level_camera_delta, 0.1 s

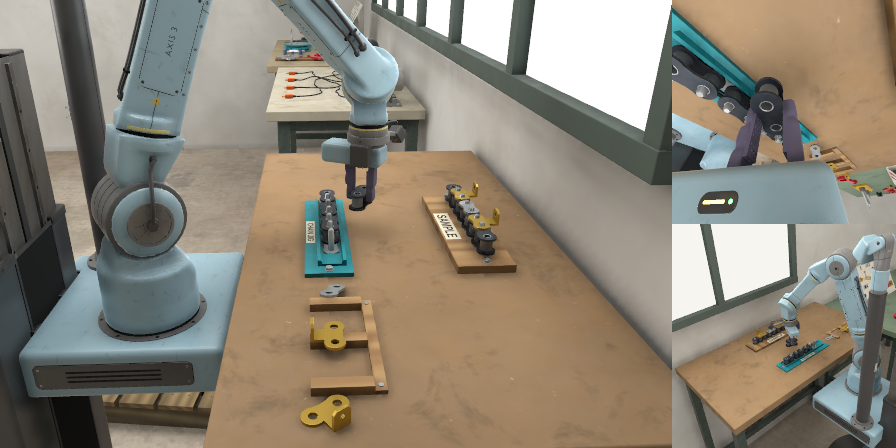R 53 351 936, 0 100 0, 91 0 -41, 24. Camera 422, 0 40 92, 100 0 0

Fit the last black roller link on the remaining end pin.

R480485454500478501491
